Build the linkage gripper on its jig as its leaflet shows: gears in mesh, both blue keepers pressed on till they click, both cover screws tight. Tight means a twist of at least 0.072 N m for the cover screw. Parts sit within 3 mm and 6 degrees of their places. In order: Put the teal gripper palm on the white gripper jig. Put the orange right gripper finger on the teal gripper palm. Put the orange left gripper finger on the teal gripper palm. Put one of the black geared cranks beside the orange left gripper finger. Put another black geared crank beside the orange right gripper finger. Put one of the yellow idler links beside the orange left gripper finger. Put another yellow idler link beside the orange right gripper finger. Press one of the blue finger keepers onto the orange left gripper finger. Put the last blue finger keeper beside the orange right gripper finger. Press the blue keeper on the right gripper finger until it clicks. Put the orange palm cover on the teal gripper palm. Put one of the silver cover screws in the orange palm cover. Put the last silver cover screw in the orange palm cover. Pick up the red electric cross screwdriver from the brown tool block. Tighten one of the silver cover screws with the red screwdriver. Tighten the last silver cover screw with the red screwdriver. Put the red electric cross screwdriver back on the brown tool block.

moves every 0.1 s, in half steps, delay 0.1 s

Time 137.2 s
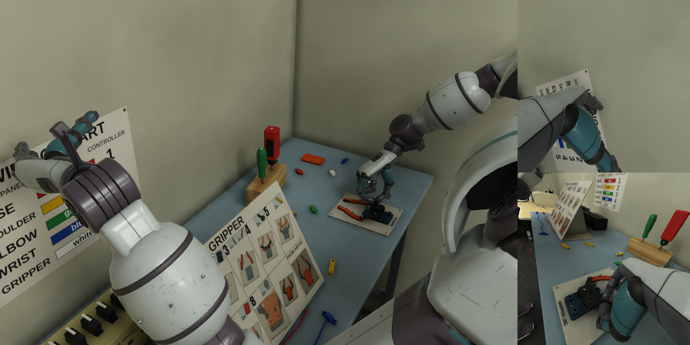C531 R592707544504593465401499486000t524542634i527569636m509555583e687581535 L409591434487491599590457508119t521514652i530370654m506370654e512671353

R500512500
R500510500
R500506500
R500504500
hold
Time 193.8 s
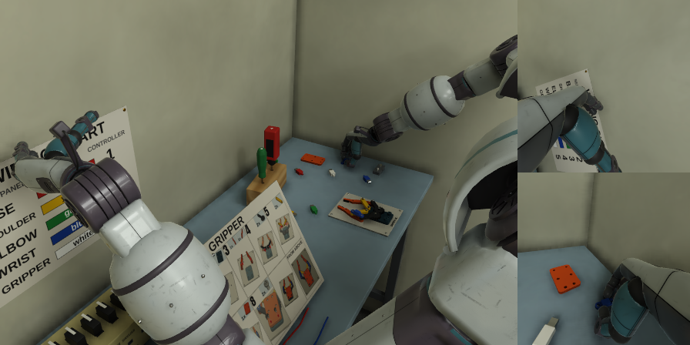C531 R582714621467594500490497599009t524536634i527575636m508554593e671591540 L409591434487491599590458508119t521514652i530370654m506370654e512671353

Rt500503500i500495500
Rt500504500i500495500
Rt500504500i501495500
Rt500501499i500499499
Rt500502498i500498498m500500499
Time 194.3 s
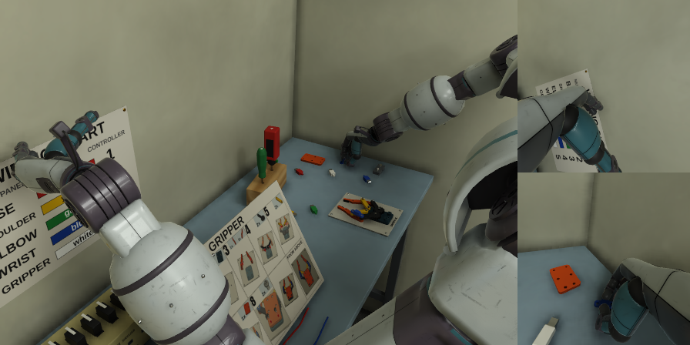C531 R582714621467594500490497599002t524540634i527569636m508554593e671591540 L409591434487491599590458508119t521514652i530370654m506370654e512671353

Rt501504497i501496497m500499496
Rt501505497i501495497
Rt500506498i501494498m500500496
Ri501494498m500500496
Rm500500496
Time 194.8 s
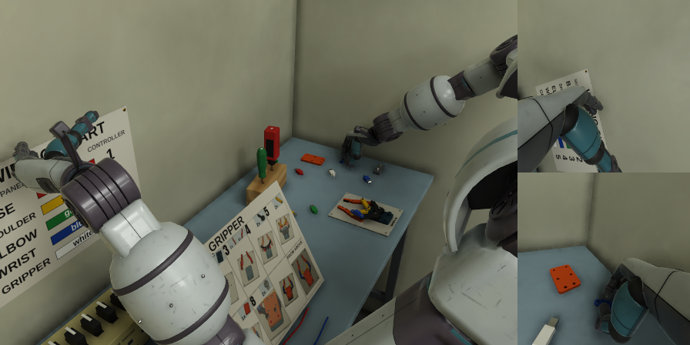C531 R582714621467594500490497599001t525540633i527569635m508554588e671591540 L409591434487491599590457508119t521514652i530370654m506370654e512671353

Rm500500496
Rm500500496
hold
Rm500500496
hold
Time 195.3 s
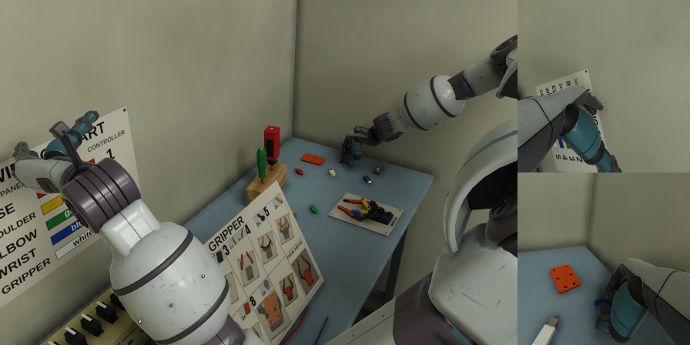C531 R582714621467594500490497599000t524540633i527569636m508554582e671591540 L409591434487491599590458508119t521514652i530370654m506370654e512671353

hold
R500498500m500502498
R500492500
R500480500500502500500e506484501
R501466494
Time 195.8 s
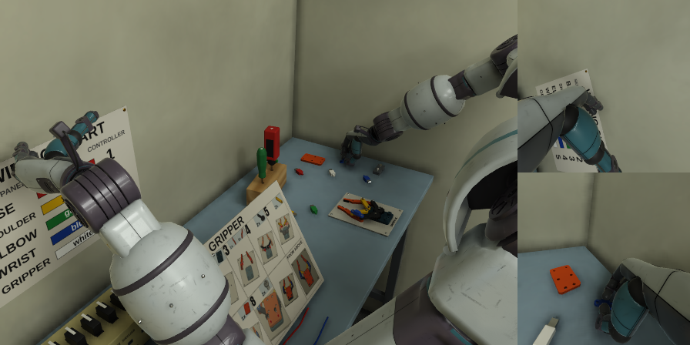C531 R582713621467594500490497599002t524540633i527569636m508556579e671590540 L409591434487491599590457508119t521514652i530370654m506370654e512671352

R503454476500506500500
R503448454500512500500
R508454422500520500500
R510464400498526500500
R511476386498530500500
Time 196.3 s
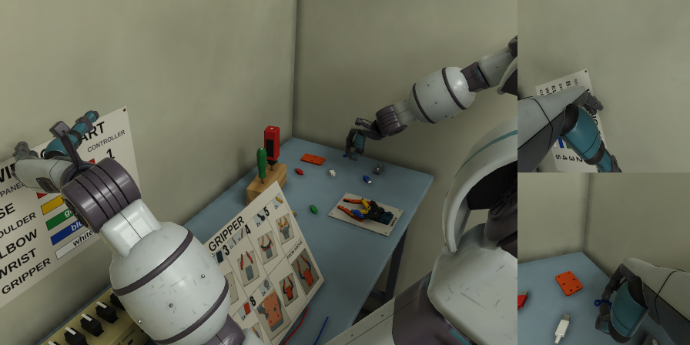C531 R584701609467594504501496600002t524540633i527569636m508556579e680583538 L409591434487491599590458508119t521514652i530370654m506370654e512671353

R508484383498530500500
R508492381498530498500
R508496381498530498500
R510500382498532498500
R510504382498532498500
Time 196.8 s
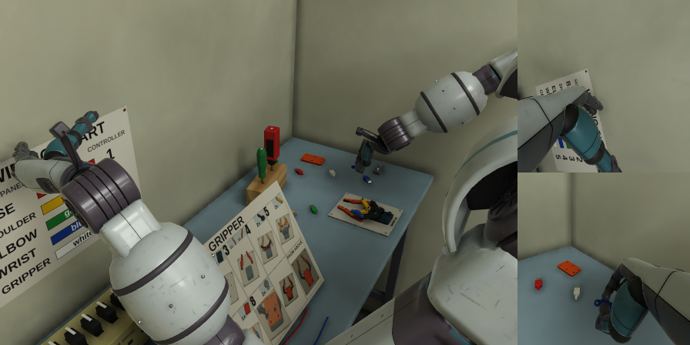C531 R586697580469594513527496596002t524541633i527569636m508556579e687580535 L409591434487491599590457508119t521514652i530370654m506370654e512671353

R509508386498530498500
R508514391496528497500e467522514
R506520409496524497500e462524515
R502522429498518498500e463526513
R503528456498512498500e469524510
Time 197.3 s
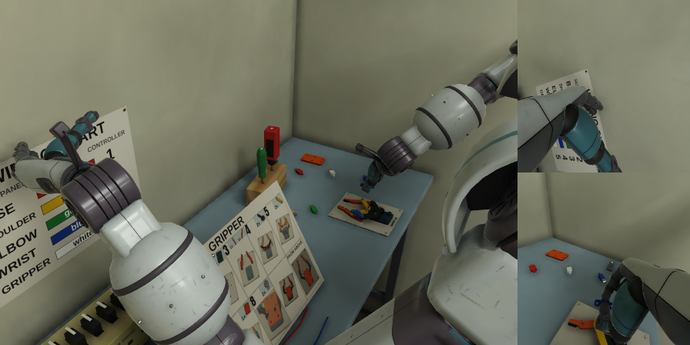C531 R589699555473594519550496587002t524541633i527569636m508556579e681584537 L409591434487491599590457508119t521514652i530370654m506370654e512671353

R500528478
R501520494
hold
R500500500
hold
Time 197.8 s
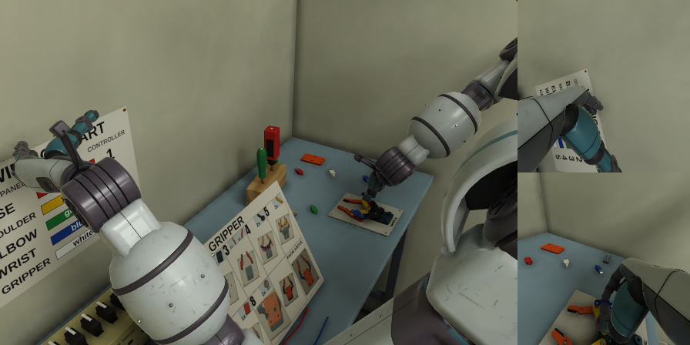C531 R589704550474595520553497585002t524541633i527569636m508556579e677588538 L409591434487491599590458508119t521514652i530370654m506370654e512671353

hold
hold
R500506502499504496500
R498512502498508491500
R496512501496508491500
R498508502
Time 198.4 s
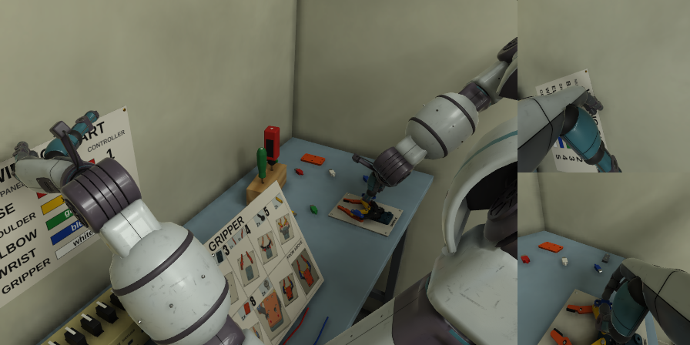C531 R589705550477595519555496584002t524541633i527569636m508556579e675589539 L409591434487491599590458508119t521514652i530370654m506370654e512671353

R500504500498502498500
hold
hold
hold
hold
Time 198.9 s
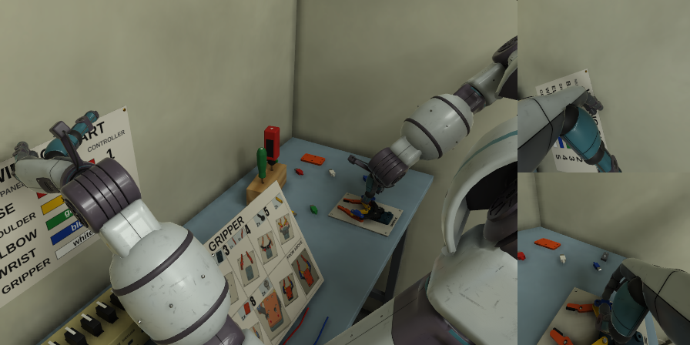C531 R589706550480596518557496582002t524541633i527569636m508556579e673590539 L409591434487491599590458508119t521514652i530370654m506370654e512671353

R500498502500500498500
hold
R500498502500502498500
R500500502500502498500
hold
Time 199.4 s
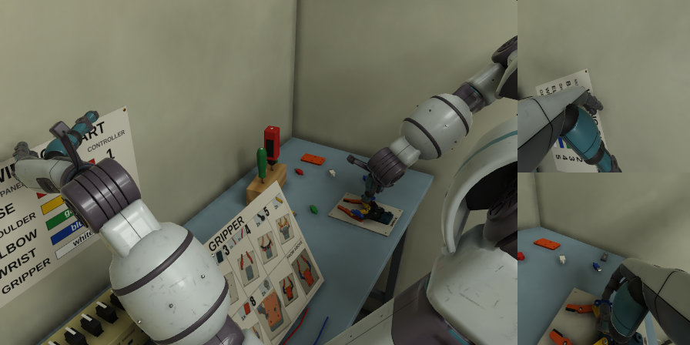C531 R589706551482597519557495582002t524541633i527569636m508556579e672591540 L409591434487491599590458508119t521514652i530370654m506370654e512671353

hold
hold
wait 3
R498502498
R498504498
R500506500
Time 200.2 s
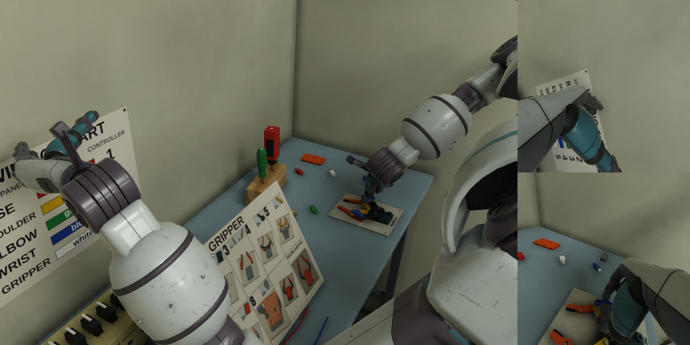C531 R589706550482597519557495582002t524541633i527569636m508556579e672591540 L409591434487491599590457508119t521514652i530370654m506370654e512671353

R502506500
R500506500
hold
hold
hold
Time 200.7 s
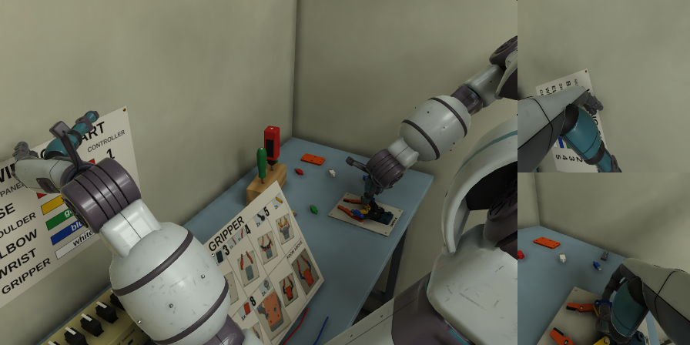C531 R589707551482597519557494582002t524541633i527569636m508556579e671592540 L409591434487491599590457508119t521514652i530370654m506370654e512671353

R500504500t501510496i502489494m500499502
R500508500t502517492i503484489
R500510500t503520490i504481487m500500501
R500512500t502521490i504480487
Rt502521490m500501499
R500512500
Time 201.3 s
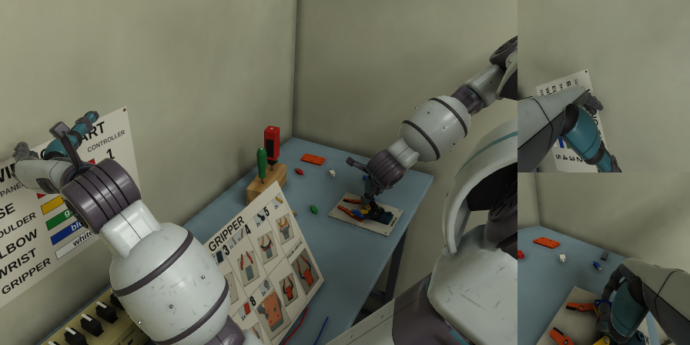C531 R589707551482596519557494582001t525541633i528568635m508556580e671592540 L409591434487491599590457508119t521514652i530370654m506370654e512671353

R500512500500500498500
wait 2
R500516500
R500518500
R500522500
R500524500
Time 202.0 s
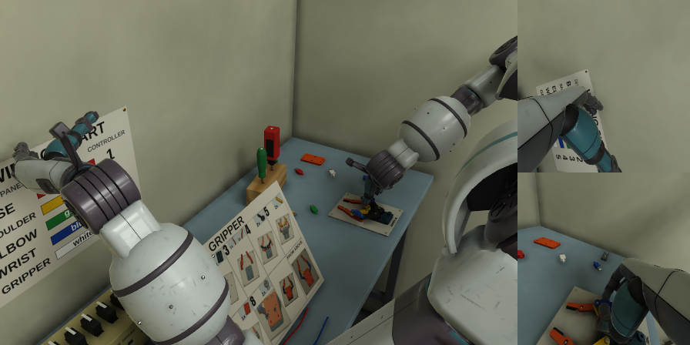C531 R589708551482596520557494582002t525541633i528569635m508556579e671592540 L409591434487491599590457508119t521514652i530370654m506370654e512671353

R500524500
R500526500
hold
hold
R502520500
R502518500
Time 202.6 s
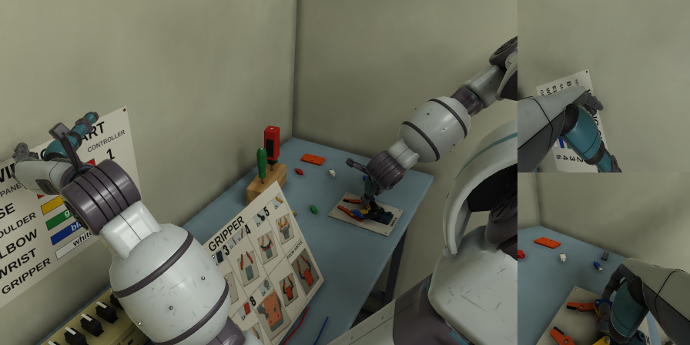C531 R589708551482596520557494582002t525541632i528569635m508556579e671592540 L409591433487491599590457508119t521514652i530370654m506370654e512671353

R500514500
R500510500
hold
hold
hold
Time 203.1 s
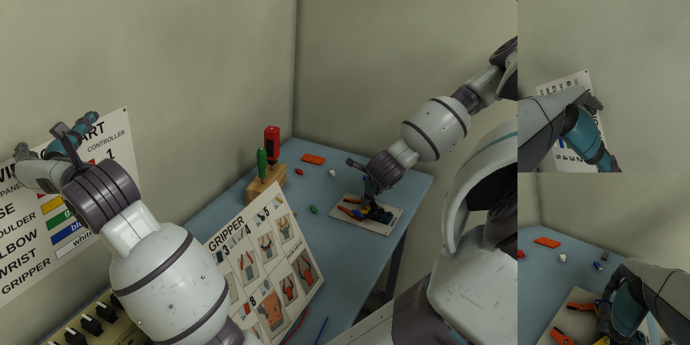C531 R589708551482597519557494582001t524541633i528569635m508556579e671592540 L409591434487491599590457508119t521514652i530370654m506370654e512671353

hold
R502516500
R502520500
R502524500
R502528500
R502530500
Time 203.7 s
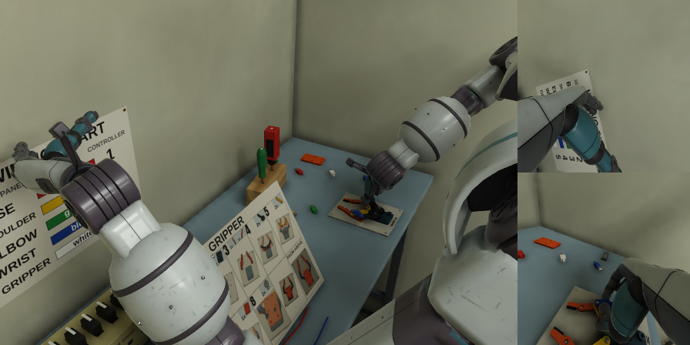C531 R589708551482596520557494582001t524541633i528569635m508556579e671592540 L409591433487491599590458508119t521514652i530370654m506370654e512671353

R502532500
hold
hold
R502520502
R502512502
R502508502
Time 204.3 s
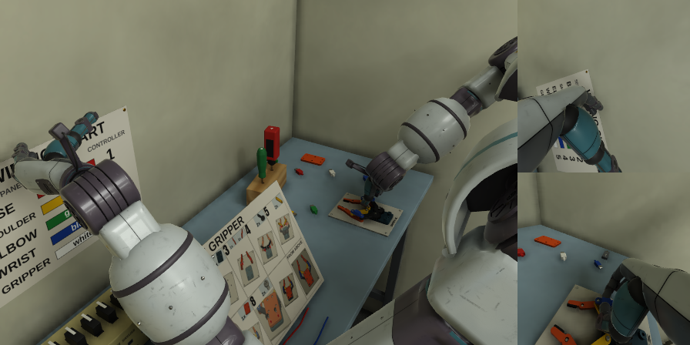C531 R589709550482597519557494582000t525542632i528568635m508556579e671593540 L409591434487491599590457508119t521514652i530370654m506370654e512671353

R502502502
hold
hold
hold
hold
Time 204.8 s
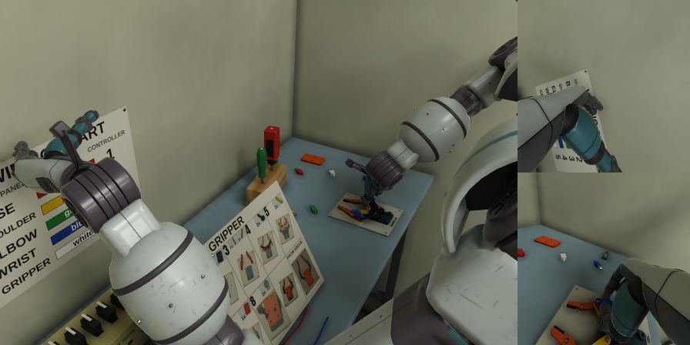C531 R589708550482597519557494582000t524542632i527568635m508556579e671593540 L409591434487491599590458508119t521514652i530370654m506370654e511671353

R502502500t502516493i503485491
R502500500t501505498i501495497
Rt500499500i499500500
R502500500500500500500i499501500
R500498500t500499500
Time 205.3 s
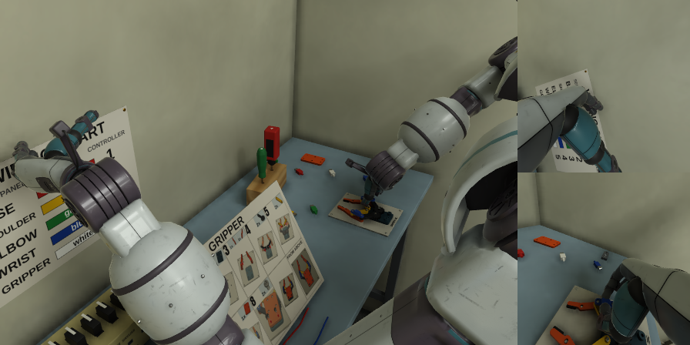C531 R589708551483597519557494582001t524541633i527569636m508556579e671592540 L409591434487491599590458508119t521514652i530370654m506370654e512671353

R498494498t500499500i500501500
R498486498t500497499i500503499
R500480498t501496499
R500474500
R502474500t500500501i499504500m500499506
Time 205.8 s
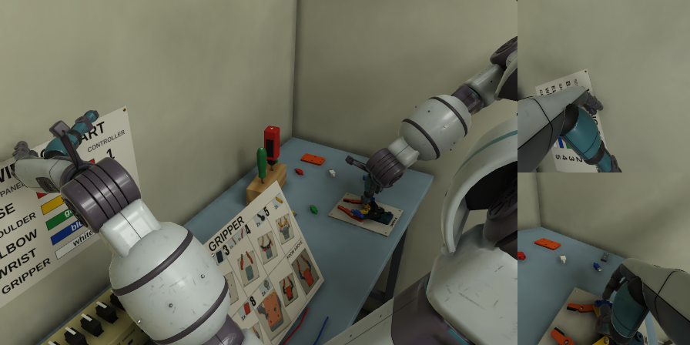C531 R589705550482597519557494582006t524538632i527572635m508556579e672591540 L409591434487491599590458508119t521514652i530370654m506370654e512671353

R502484500t500502501m500500507
Rt500504501m500500507
R500502498500498500500m500500507
Rm500498505
R500500500m500499505
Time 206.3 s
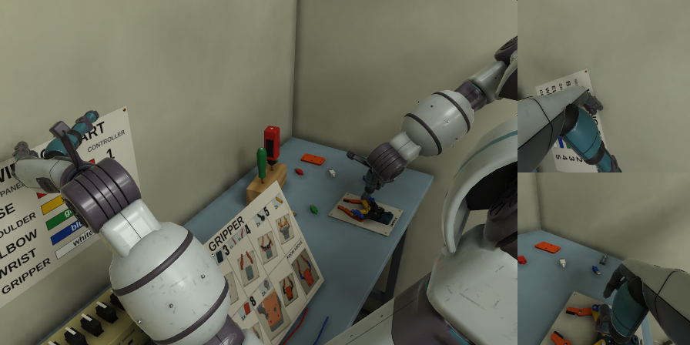C531 R589702550482597519556494582006t524540633i526576635m508556588e674590539 L409591434487491599590458508119t521514652i530370654m506370654e512671353

R500500500500500498500m500500502
R498492498504500493500m500500502
R499484494509500486500e472506508
R498478491513500478500
R496480491513500474500
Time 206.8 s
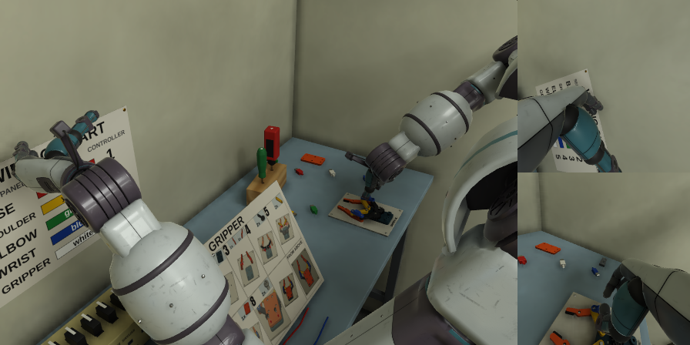C531 R589700550487597522556489582005t524540633i526576635m508554593e672590540 L409591434487491599590458508119t521514652i530370654m506370654e512671353

R498488491513502476500
R499494494510502482500
R501498496506500489500
hold
R500502500500500498500
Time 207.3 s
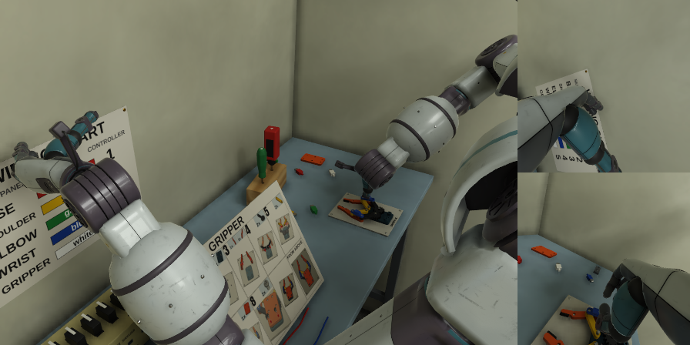C531 R589697548503595531553472580005t524540633i526576635m508554593e663594542 L409591434487491599590457508119t521514652i530370654m506370654e512671353

R500502500
hold
Rt515507502i500507504m500501503
Rt543526499i496545511m498515540
Rt556546486i501579500m496568562
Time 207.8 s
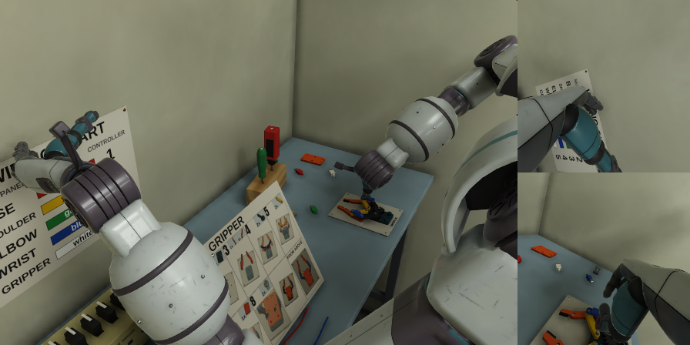C531 R589697548504595531553472580004t527541634i526577636m508554593e662595542 L409591434487491599590457508119t521514652i530370654m506370654e512671353

Rt545561469i510584482m498622535
Rt512563459i512551479m500619492
Rt491546466i510519487
Rt494522480i504508493m501514490
Rt495504498i498493507m500491507
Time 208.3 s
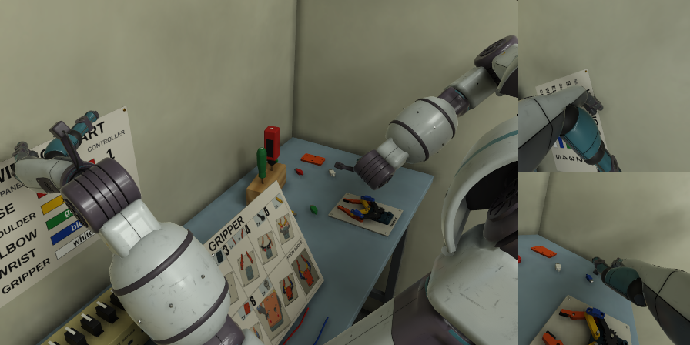C531 R589697548504595531553472580037t583619596i535670627m506684632e662595542 L409591434487491599590458508119t521514652i530370654m506370654e512671353

Rt497482512i490456528m499442526
Rt484464519i488414533m500392501
Rt470450512i494406519m502390462
Rt460448497i500431502m503430444
Rt469463494i502464495
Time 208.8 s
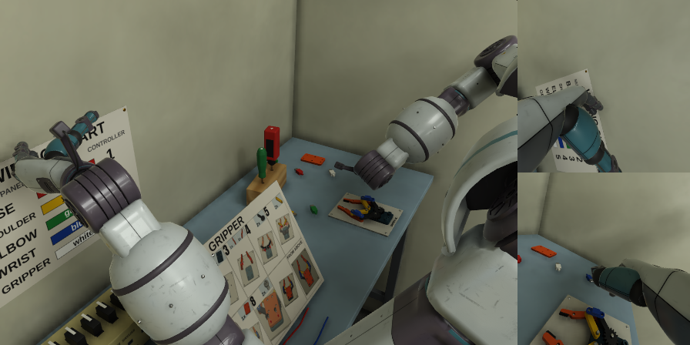C531 R589697548504595531553472580000t562593609i524595659m506577637e662595542 L409591434487491599590458508119t521514652i530370654m506370654e512671353

Rt482479494i500488497
Rt491495496i501494498m500498492
Rt497499496i500496499m500500494
R496504497
R495508493t499501497
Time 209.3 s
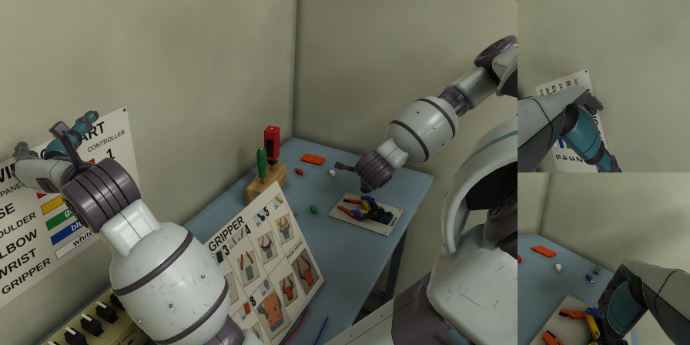C531 R589697548504595531553472580000t532553603i526561654m508554595e662595542 L409591434487491599590458508119t521514652i530370654m506370654e512671353

R493510493t499501498i500499500
R495508495t499502498
hold
hold
Rt500500499
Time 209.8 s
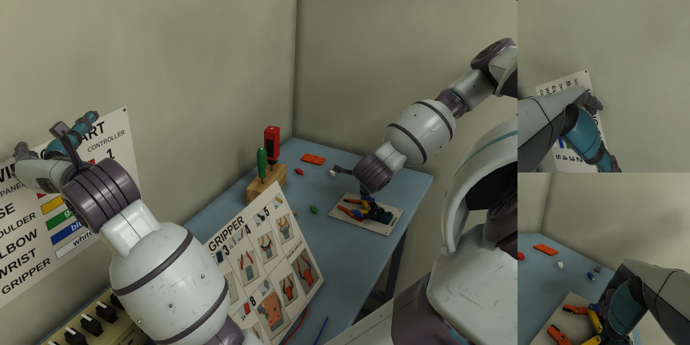C531 R588699547504595531553472580000t530555600i526560654m508555593e660596542 L409591434487491599590457508119t521514652i530370654m506370654e512671353

Ri500499500
R500502500
R500506502i500499500
R500510502
R500508502
R500506502
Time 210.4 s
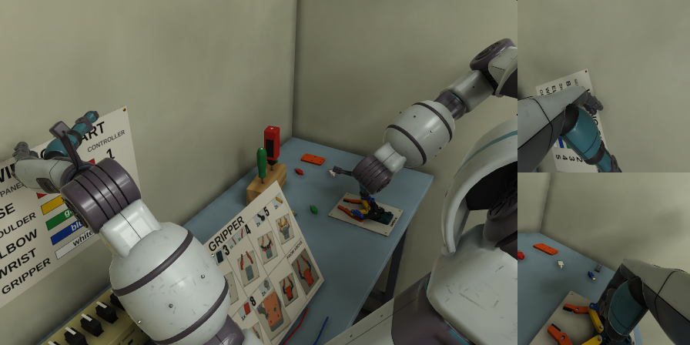C531 R588700547504595531553472580000t530554600i526559653m508555593e660597542 L409591434487491599590457508119t521514652i530370654m506370654e512671353

hold
R502502500
R504504503
hold
R504504503
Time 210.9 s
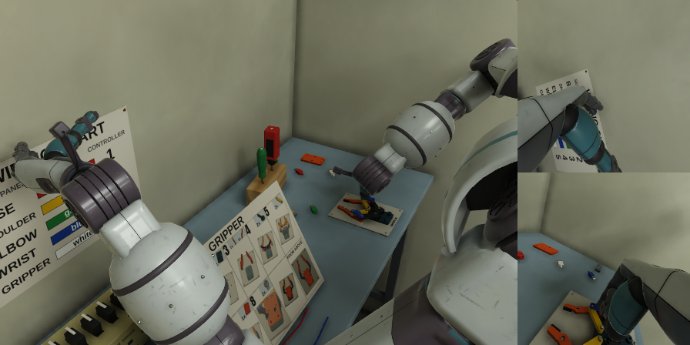C531 R588700548504595531553472580000t530554600i526559653m508555593e660597542 L409591434487491599590457508119t521514652i530370654m506370654e512671353

hold
R504504503
R504504503
hold
hold
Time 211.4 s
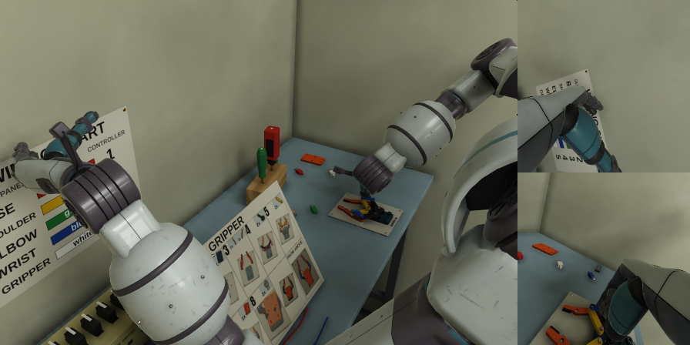C531 R589700548504595531553472580000t530554600i526558653m508555593e661596542 L409591434487491599590457508119t521514652i530370654m506370654e512671353

hold
R504506501
hold
R505506503
R505506503
R505506503
R505506503
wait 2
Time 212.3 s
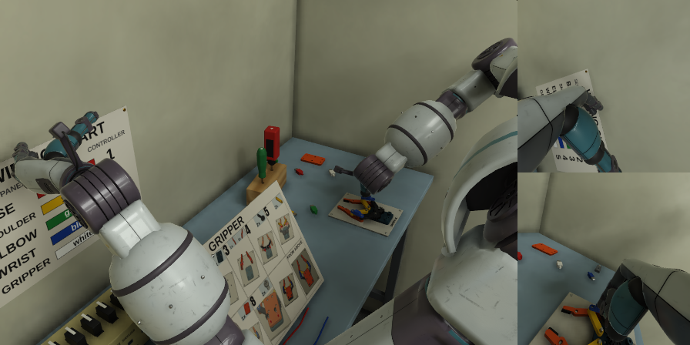C531 R589700549504595531553472580000t530554600i526557653m508555593e661596542 L409591434487491599590457508119t521514652i530370654m506370654e512671353

Ri499503501
Ri499504501
hold
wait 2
R505506503i499505502
hold
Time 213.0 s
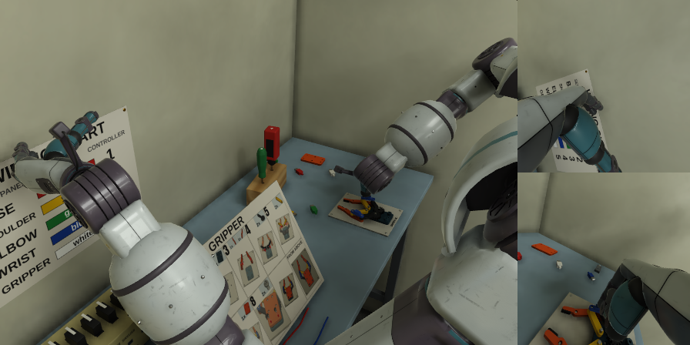C531 R589700549504595531553472580000t530554600i526557652m508555593e662596542 L409591434487491599590457508119t521514652i530370654m506370654e512671353

R507506504i499504501
Ri500501500
hold
hold
R500502500
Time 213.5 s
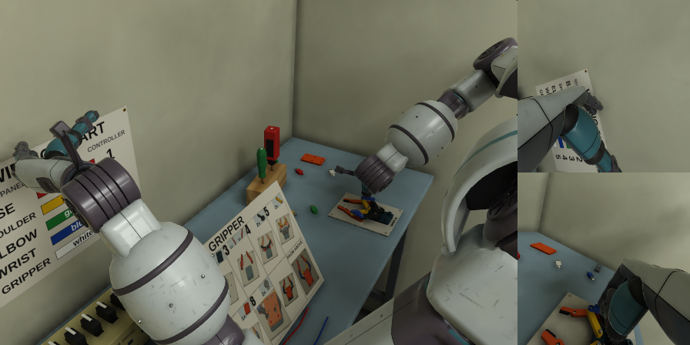C531 R590701550504595531553472580000t530554600i526560653m508555593e662596542 L409591434487491599590458508119t521514652i530370654m506370654e512671353

Ri500499500
hold
Ri500497499
Ri501496498
Ri501495498
hold
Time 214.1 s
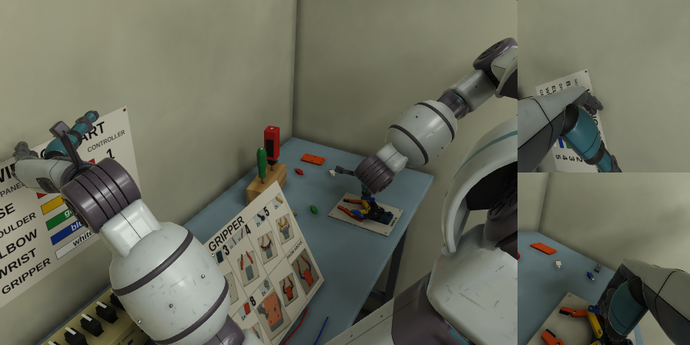C531 R590701550504595531553472580000t530554600i526557652m508555593e662596542 L409591434487491599590458508119t521514652i530370654m506370654e512671353

hold
Ri501496498
Ri501495498
Ri501495498
hold
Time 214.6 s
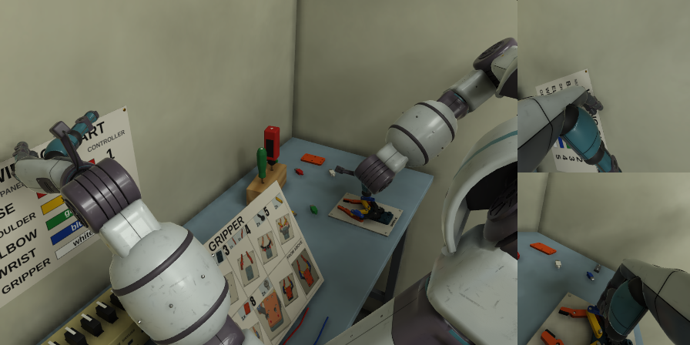C531 R590701550504595531553472580000t530554600i527554651m508555593e662596542 L409591434487491599590458508119t521514652i530370654m506370654e512671353

Ri500495498
R498496500
R498492498
R500488490i500497499
R501490478i499503501
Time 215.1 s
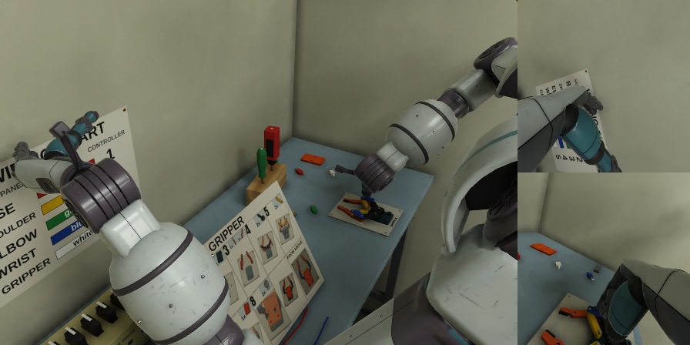C531 R590700549504595531552472580000t530554600i527552651m508555593e662596542 L409591434487491599590457508119t521514652i530370654m506370654e512671353

R500496469i499504502
R501506465i500503501
R501514474
R503520484
R501518494
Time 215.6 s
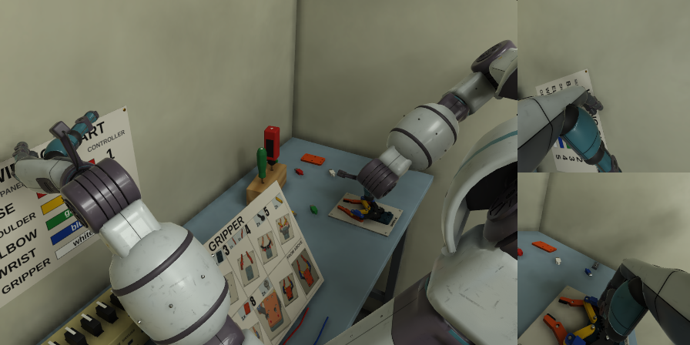C531 R591700542504595531553472580000t530554600i526559653m508555593e661598542 L409591434487491599590457508119t521514652i530370654m506370654e512671353

R502516498
R502508502
R502504502e496494501
R502500502
R502500502
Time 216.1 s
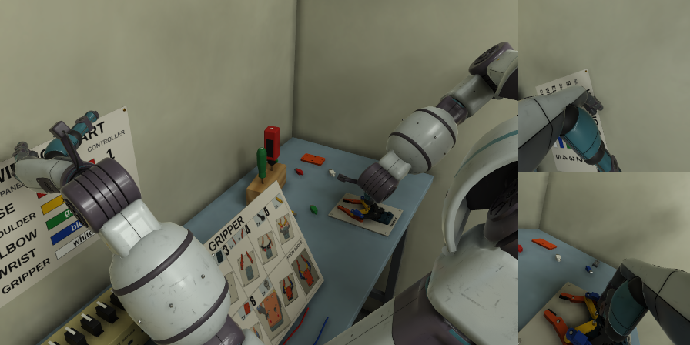C531 R591703542504595531553472580000t530554600i526559653m508555593e660599542 L409591434487491599590458508119t521514652i530370654m506370654e512671353

hold
R502500502
hold
R502500502
R502500502
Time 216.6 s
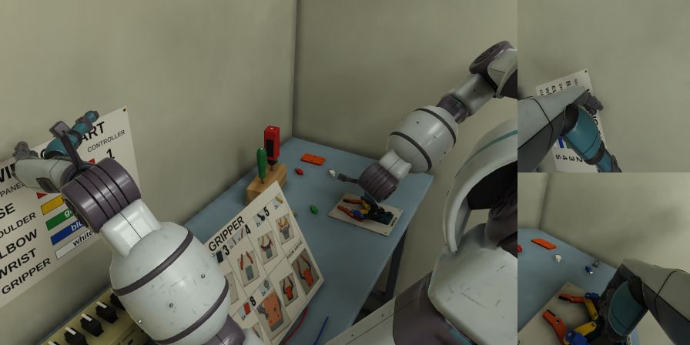C531 R591703543504595531553472580000t530554600i526559653m508555593e660598542 L409591434487491599590458508119t521514652i530370654m506370654e512671353

R502500502
R502500502
hold
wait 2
R498496498
R496490497
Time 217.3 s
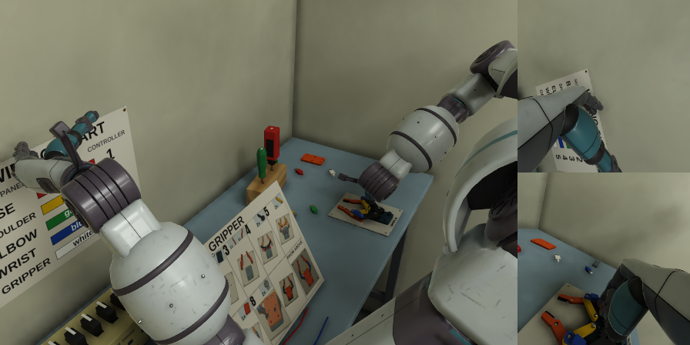C531 R592703543504595531553472580000t530554600i526559653m508555593e661598541 L409591434487491599590457508119t521514652i530370654m506370654e512671353

R496484501
R496482509
R492486521
R490492527
R493500525
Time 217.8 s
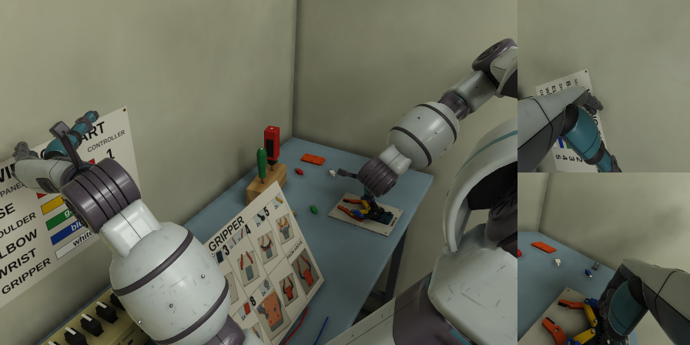C531 R590699545504595531553472580000t530554600i526559653m508555593e662596542 L409591434487491599590458508119t521514652i530370654m506370654e512671353

R497506516
R498508508
R498510502
R500510500
R500510498
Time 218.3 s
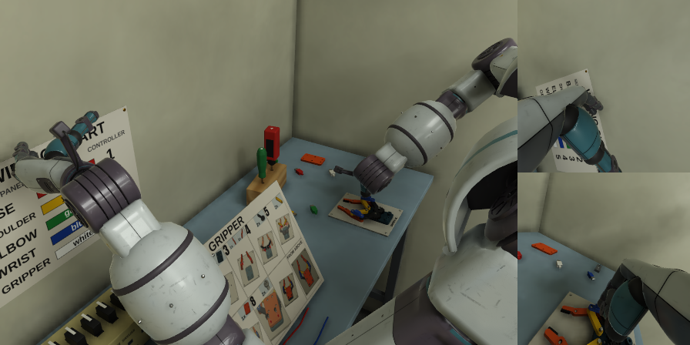C531 R589701549504595531553472580000t530554600i526559653m508555593e661596542 L409591434487491599590457508119t521514652i530370654m506370654e512671353

Ri499501500
R500506500
hold
Ri499502501
hold
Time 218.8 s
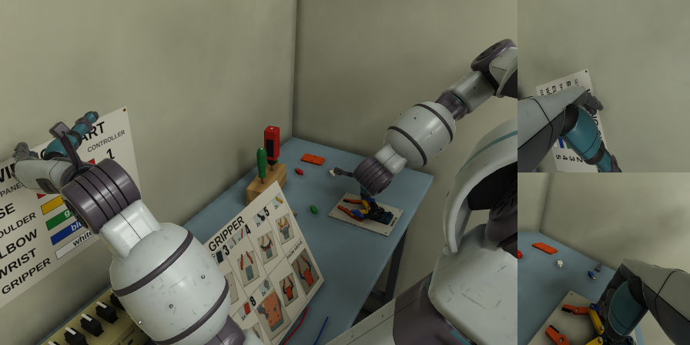C531 R589701549504595531553472580000t530554600i526559653m508555593e661597542 L409591434487491599590457508119t521514652i530370654m506370654e512671352

Ri500501500
hold
R502512502
R502516502
R502520502i499503501
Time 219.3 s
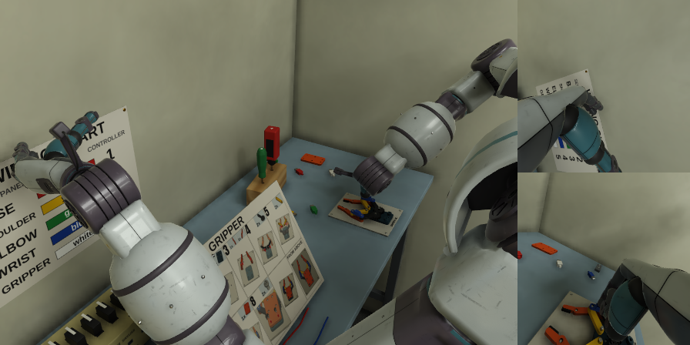C531 R589701549504595531553471580000t530554600i526560654m508555593e661597542 L409591434487491599590457508119t521514652i530370654m506370654e512671353

R500522502
R502524502
R501526504
Ri500501500
R503524505i499500500
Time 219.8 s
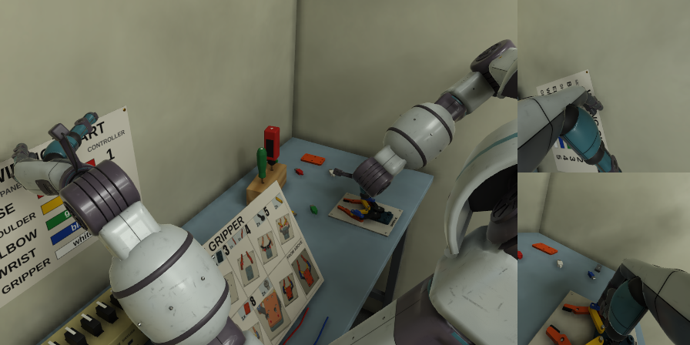C531 R589701549504595532553471580000t530554600i525563655m508555593e660597542 L409591433487491599590457508119t521514652i530370654m506370654e512671352

R503520505i500499500
R504514503
R502510502i500496499
R502504500i501495498
Ri501495498
